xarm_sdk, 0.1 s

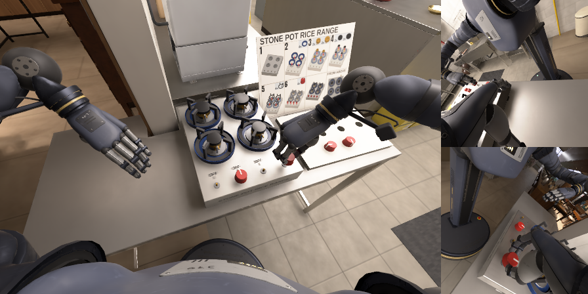R 397 -163 118, 0 0 -100, -40 92 0, 24, tips 15 26 124, 24 65 125, 6 66 125, -10 43 56, -22 42 51. L 320 280 160, 0 1 -100, 45 89 1, 96, tips 15 31 112, 21 -124 112, 4 -125 113, -12 -125 109, -29 -121 89. Base. Camera 122 7 527, 58 5 -82, 9 -100 0
right.set_servo_cartesian([397.2, -163.2, 117.9, 179.9, -0.2, -156.5])
right.set_gripper_position(213)
right.move_thumb(15.4, 26.2, 124.0)
right.move_index(23.8, 64.8, 125.2)
right.move_middle(6.3, 65.8, 125.0)
right.move_ring(-10.0, 42.9, 55.9)
right.move_little(-21.9, 42.0, 50.9)
left.set_servo_cartesian([320.1, 279.7, 160.3, 179.7, -0.2, 153.2])
left.set_gripper_position(850)
left.move_thumb(15.1, 31.3, 112.0)
left.move_index(20.7, -124.2, 112.1)
left.move_middle(4.0, -125.4, 112.7)
left.move_ring(-12.3, -125.4, 109.3)
left.move_little(-29.2, -120.7, 88.7)
base.move(0.0, 0.0, 0.0)

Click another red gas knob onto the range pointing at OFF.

right.set_servo_cartesian([397.6, -163.0, 114.8, 179.8, 0.9, -158.0])
right.set_gripper_position(81)
right.move_thumb(17.4, 50.5, 115.8)
right.move_index(21.5, 52.9, 121.1)
right.move_middle(5.5, 54.8, 120.4)
right.move_ring(-10.1, 43.2, 55.8)
right.move_little(-21.6, 42.0, 50.8)
left.set_servo_cartesian([320.2, 279.9, 160.3, 179.7, -0.2, 153.2])
left.move_thumb(14.8, 31.0, 111.7)
left.move_index(20.6, -123.9, 112.3)
left.move_middle(4.0, -125.7, 112.6)
left.move_ring(-12.2, -125.5, 109.2)
left.move_little(-29.1, -120.6, 89.4)
